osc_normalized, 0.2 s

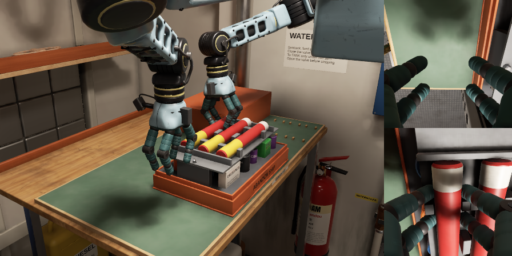R 399 -89 1030, -14 0 -99, -99 -1 14, 23, tips 18 -20 130, 19 20 130, -19 20 130, -19 -20 130. L 347 220 1048, 0 0 -100, 1 -100 0, 44, tips 19 30 131, 19 -30 131, -19 -30 131, -19 30 131. Base. Camera -77 761 1382, 53 -77 -36, -83 -56 -1

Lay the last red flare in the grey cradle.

[0.000, 0.001, -0.002, 0.000, 0.000, 0.000, 0.82, -0.001, -0.117, 0.042, 0.000, 0.166, 0.080, 0.000, 0.171, 0.086, 0.000, -0.180, 0.084, 0.000, 0.000, 0.000, 0.000, 0.000, 0.000, 0.21, 0.000, 0.000, 0.000, 0.000, 0.000, 0.000, 0.000, 0.000, 0.000, 0.000, 0.000, 0.000, 0.000, 0.000, 0.000]
